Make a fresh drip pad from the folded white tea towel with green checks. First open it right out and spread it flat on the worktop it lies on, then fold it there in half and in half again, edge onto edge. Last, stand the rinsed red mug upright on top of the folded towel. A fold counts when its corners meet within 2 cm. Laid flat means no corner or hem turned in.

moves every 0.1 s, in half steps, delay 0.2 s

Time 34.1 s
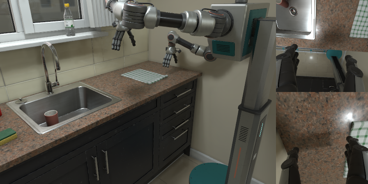C524 R565628695500600500431500428126t500425645i523574647m500574647r477574647e636599657 L477566573500600500569500572126t500576645i523426647m500426647r477426647e493519493

hold
B500503500
B500512500
B500524500
B500536500
B500546500
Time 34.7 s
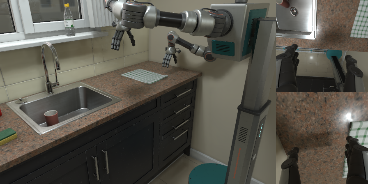C524 R563628692500600500431499428126t500425645i523574647m500574647r477574647e633599653 L474565571500600500569501572126t500576645i523426647m500426647r477426647e490518489

B500553499
B500559499
B500563499
B500564500
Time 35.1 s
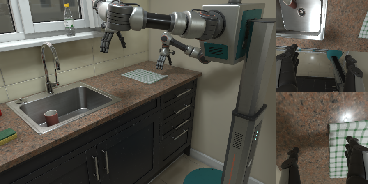C524 R546628675500600500430500428126t500425645i523574647m500574647r477574647e617599637 L457566554500600500570500572126t500576645i523426647m500426647r477426647e474519473

B500563500
B500559500
B500554499
B500547499
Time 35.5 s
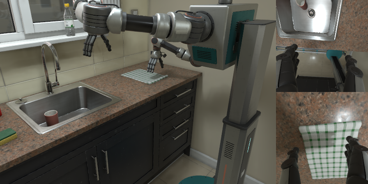C524 R527628655500600500430500428126t500425645i523574647m500574647r477574647e598599617 L438566534500600500570500572126t500576645i523426647m500426647r477426647e455518453

B500538500
B500526500
B500515500
hold
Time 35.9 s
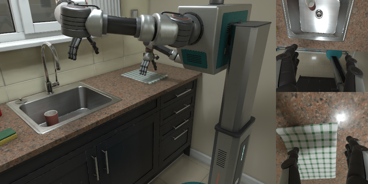C524 R515628642500600500430500428126t500425645i523574647m500574647r477574647e586599604 L426566521500600500570500572126t500576645i523426647m500426647r477426647e443519441

hold
hold
hold
hold
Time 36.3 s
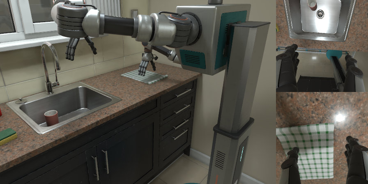C524 R515628642500600500430500428126t500425645i523574647m500574647r477574647e585599604 L426566521500600500570500572126t500576645i523426647m500426647r477426647e442519440

hold
hold
hold
hold
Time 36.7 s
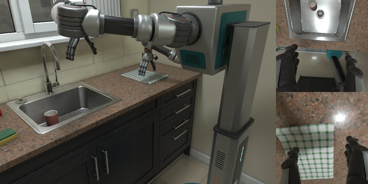C524 R514628642500600500430500428126t500425645i523574647m500574647r477574647e585599604 L425566521500600500570500572126t500576645i523426647m500426647r477426647e442519440

hold
Re507496510
Re526484536
Re539470557
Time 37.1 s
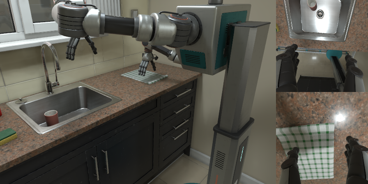C524 R515628642500600500430500428126t500425645i523574647m500574647r477574647e586598604 L425566521500600500570500572126t500576645i523426647m500426647r477426647e442518440

R501500501e542462566
Re539454566
Re536446563
Re532438562
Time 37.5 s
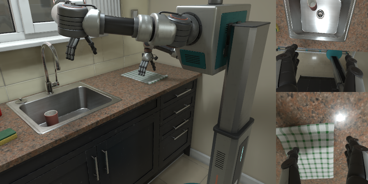C524 R514628642500600501430501428126t500425645i523574647m500574647r477574647e594590618 L426566521500600500570500572126t500576645i523426647m500426647r477426647e442519440

Re526434556
Re521430551
Re516426546
Re509428539
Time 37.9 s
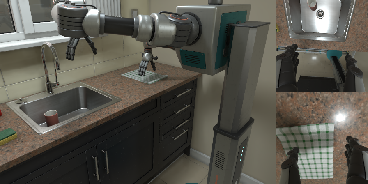C524 R514628642500600501430501428126t500425645i523574647m500574647r477574647e599576630 L425566521500600500570500572126t500576645i523426647m500426647r477426647e442518440

Re505452524
hold
hold
hold
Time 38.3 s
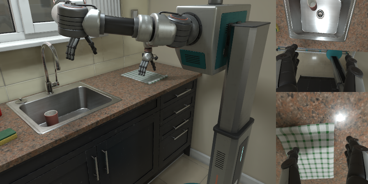C524 R515628642500600500430500428126t500425645i523574647m500574647r477574647e600566635 L425566521500600500570500572126t500576645i523426647m500426647r477426647e442519440

hold
Li500499500r500499500
Li500493497r500493497
Li500486493r500486493
Li500482490r500482490
Li500480487r500480487
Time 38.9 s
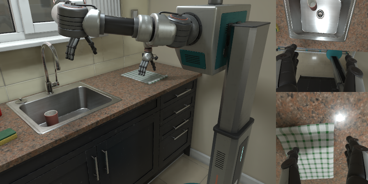C524 R514628642500600500430500428126t500425645i523574647m500574647r477574647e600566635 L425566521500600500570500572126t500576645i523420644m500426647r477420644e442519440

Li500485489r500485489
Li500490492r500490492
hold
hold
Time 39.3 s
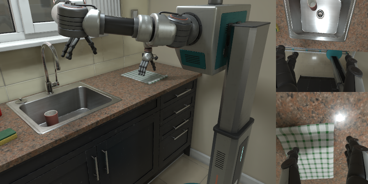C524 R514628642500600500430500428126t500425645i523574647m500574647r477574647e600566635 L425566521500600500570500572126t500576645i523400631m500426647r477400631e442519440

R499496510500516500500 L512506511500486500500t500495500m500505500
R496490521500530500500 L522514524500472500500t500490500m500510500
R495488526500536500500 L526518531500468500500t500489500m500512500
R495488526500536500500 L526518531499466499500t500490500m500511500
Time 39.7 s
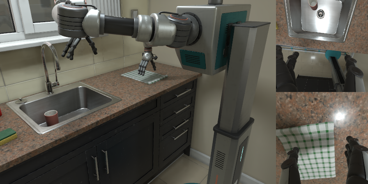C524 R514627644500600500423500437126t500425645i523574647m500574647r477574647e599566635 L428567523500600500562500579122t500571645i523398629m500431647r477398629e441519442

R495488526500536500500 L527516529497466500500t500492500m500511500
R495486526500536500500 L526516528499468501500t500493500m500511500
R495486526500536500500 L526516528500468500500t500494499m500511499
R495488523500536500500 L526516528500466500500t500494499m500511500
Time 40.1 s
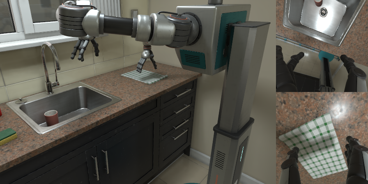C524 R513624650500600500408500460126t500425645i523574647m500574647r477574647e597565635 L434571530500600499540501592097t500560646i523398629m500446647r477398629e440519448

R495488523501534501500 L526516528500468500500t500493499m500512500
R495488526503534500500 L526516528500468500500t500492500m500512500
R495488526500536500500 L526516528500468500500t500491500m500512500
R495488526500536500500 L526516528499466499500t500491500m500512500e500494528
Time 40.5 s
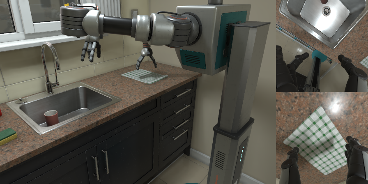C524 R512622655500600500401500486126t500425645i523574647m500574647r477574647e595564634 L439574536500600498516502599076t500553645i523398629m500459647r477398629e440520454

R495488523500536500500 L526516528499466499500t500491500m500512500e501496531
R495488523500536500500 L526516528500468500500t500491500m500510500
R495486526500534500500 L526516528500468500500t500491500m500505500
R495486526500534500500 L526516528500468500500t500489500m500503500
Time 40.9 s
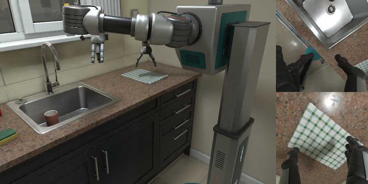C524 R510619660500600499401500515126t500425645i523574647m500574647r477574647e592563634 L445578542501600498490502599053t500543645i523398629m500473647r477398629e440520461

R493488524501536499500 L526516528500468500500t500488500m500502500
R496488524501536499500 L526516528500468500500t500488500
R496488524501536501500e487486502 L526516528500466500500t500498499m500505499
R493488524501536501500 L527516529499466499500t500492498i500504503m500514496r500504503
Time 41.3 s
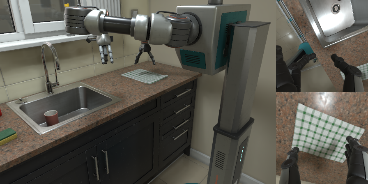C524 R509616667500600500410501544126t500425645i523574647m500574647r477574647e588561633 L451582549501600498463503593036t500530645i523398629m500476647r477398629e440521468

R495488526500534500500 L526516528499468499500t500495500i500499500m500499500r500499500
R495488523500532500500 L523516525500470500500t500494499i500500501m500503499r500500501
R496492513500520500500 L514510517500482500500t500498501i500498498m500493502r500498498
L504502504500494500500
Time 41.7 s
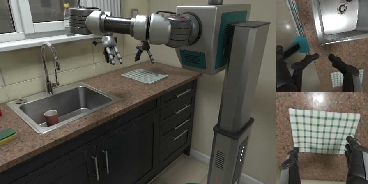C524 R508613672500600499424500565126t500425645i523574647m500574647r477574647e584558632 L457586555502600497442504581026t500525644i523397629m500482645r477397629e441522475

Li500499499m500495501r500499499
R501500499503500500500 Li500496496r500496496
R501500501 L500500500i500496496r500496496
R501500501500500500500
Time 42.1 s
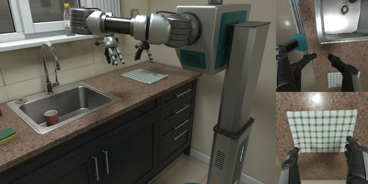C524 R508613672500600500424500566126t500425645i523574647m500574647r477574647e584558632 L457585555502600497441504581030t500525645i523400631m500477646r477400631e441522475

Li500496496r500496496
R500510500e500508500 L500510500i500496496r500496496e501504501
R500524500e500524500 L500524500e501520501
R500540500e500538500 L500538500e500536500
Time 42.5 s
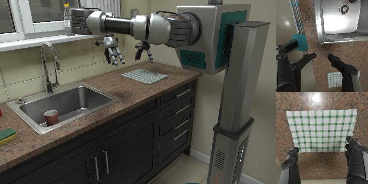C524 R508614672500600500425500566126t500425645i523574647m500574647r477574647e584559632 L457586555502600497441503581031t500525645i523400632m500476646r477400632e441523475

R499550501e499544499 L500550500e500544500
R499550501e499544499 L499552501e500546500
R499544499e499542499 L500544500e500544500
R499536499e500538500 L500536500e500538500
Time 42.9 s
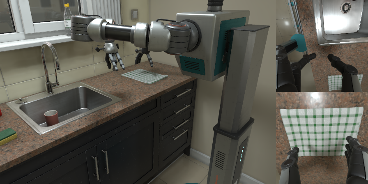C524 R508625672500600500425500566126t500425645i523574647m500574647r477574647e584568632 L457598556502600497441504581031t500525645i523400632m500476646r477400632e441532476

R500536500e500538500 L501536499e500538500
R501538501e501540501 L500538500e500538500
R500530500e503536503 L500530500e500536500
R500514500e500522503 L500514500
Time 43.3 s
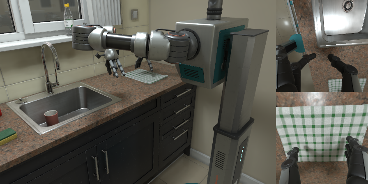C524 R508633672500600500424500566126t500425645i523574647m500574647r477574647e584577632 L457605555502600497441503581031t500525645i523400632m500476646r477400632e441540476

L500502500
hold
hold
hold
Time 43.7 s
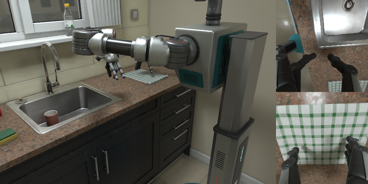C524 R508634672500600500425500566126t500425645i523574647m500574647r477574647e584579632 L457607555502600497441503581031t500525645i523400632m500476646r477400632e441543475

R499522501
R499538501
R499538501
R500528500
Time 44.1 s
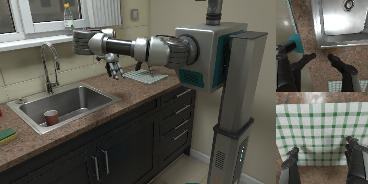C524 R508638672500600500424500565126t500425645i523574647m500574647r477574647e583581631 L457607556502600497441504581031t500525645i523400632m500476646r477400632e441543475

R499520499
R500512500
R500506500
hold
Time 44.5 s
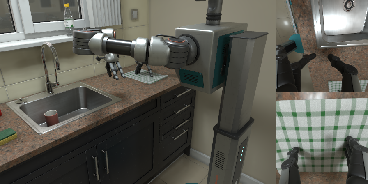C524 R508643672500600500425500566126t500425645i523574647m500574647r477574647e583583630 L457607555502600497441504581031t500525645i523400632m500476646r477400632e441543475

hold
R500504500
R500508500
hold
hold
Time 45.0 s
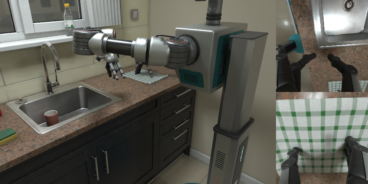C524 R508643672500600500425500566126t500424645i523574647m500574647r477574647e583583630 L457607555502600497441503581031t500525645i523400632m500476646r477400632e441543475

hold
R487506485499514499500 L496502499500486500500
R474508469499528499500 L493504493500472500500
R467508462500534500500 L491506492500468500500
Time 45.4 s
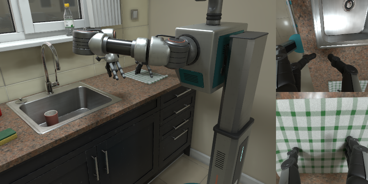C524 R507644671500600500427500569126t500424645i523574647m500574647r477574646e582584629 L457607555502600497438503578031t500525645i523400632m500476646r477400632e441543475

R467506460499536499500 L489506492500468500500
R467506460499536499500 L490506493500468500500
R468508461500534500500 L490506493500468500500
R468506461500534500500 L493504493500468500500
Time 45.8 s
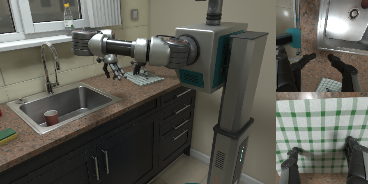C524 R500644663500600500448500585126t500424645i523574646m500575646r477575646e577585626 L455608553503600498421503561031t500525645i523400632m500476646r477400632e441544473

R468506461499534499500e477502483 L493504493500468500500
R467508460497536500500 L490506493500468500500
R467506462500536500500r500499501 L490506493500468500500
R468506461500534500500m500499501 L490504493500468500500
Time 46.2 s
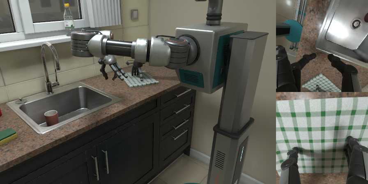C524 R493644654500600500471500596126t500424645i523575646m500575646r477575646e573586622 L453609551503600499408503539031t500525645i523400632m500476646r477400632e440544470

R468506461497534500500r500498501 L490504493500468500500
R468506461500534500500i500499501m500498501 L491506492500468500500e500492492
R467508462500536500500 L491506492500468500500e500492492
R467506462499536499500t500499500i500498501 L491504492500468500500e498500487
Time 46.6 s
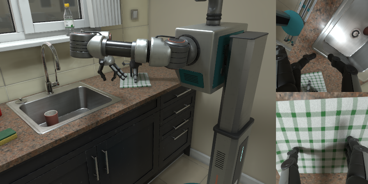C524 R487644646500600500497500600126t500425645i523575646m500575647r477575647e567588618 L451610550503600500401503516031t500525645i523400632m500476646r477400632e440544468

R468506461499534499500r500497501 L490506493500468500500
R467508460500534500500m500498500 L490506493500468500500
R468508461499536501500m500498500r500497500 L493506493500468500500
R468508461499536501500 L493504493500470500500
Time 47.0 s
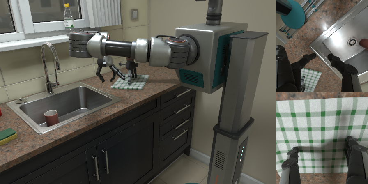C524 R480644638500600500523499597126t500424645i523574647m500574647r477574647e561588611 L449611548503600500400503491031t500525645i523400632m500476646r477400632e440544466

R468508461500534500500 L490506493499470499500
R468508461499534499500 L490506493500468500500
R467506460499536499500t500501500r500499501 L490506493500468500500
R467506460500536500500i500498500 L491506492500468500500
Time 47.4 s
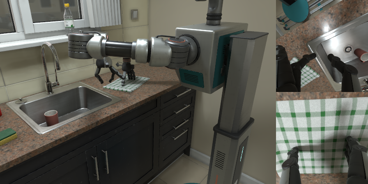C524 R472644629500600500550500587126t500424645i523574647m500574646r477573646e555587605 L448612546503600501407503464031t500525645i523400632m500476646r477400632e440545463

R470502465500532500500 L491506492500468500500
R484476479500520500500 L493502496500466500500
R501450499500508500500m500499501e509488520 L497502500500466500500
R530444521i500501500m500501500r500501500e533500546 L509504508500474500500
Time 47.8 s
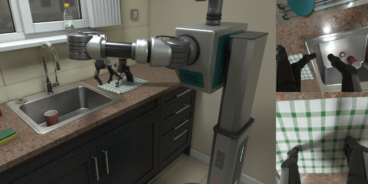C524 R468642623500600500565500576126t500425645i523573647m500573646r477573647e550585599 L446613544503600502417503444031t500525645i523400632m500476646r477400632e439545461

R557454539e552516559 L519506518500482500500
R576464551501500499500e565524563 L526510525500486500500
R584470557e572524561 L529512531500490500500
R587474559500500497500e575516558 L529512531500492500500
